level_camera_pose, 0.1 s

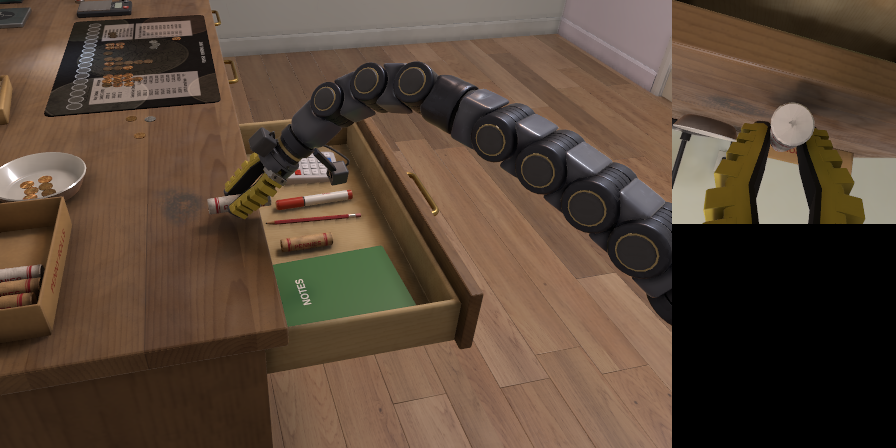R -117 431 630, -70 70 -10, 29 15 -95, 16. Camera 1221, 1 60 80, 100 -2 0
R471608407430570490529515405016

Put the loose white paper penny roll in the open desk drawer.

R481606415429571495525517405013
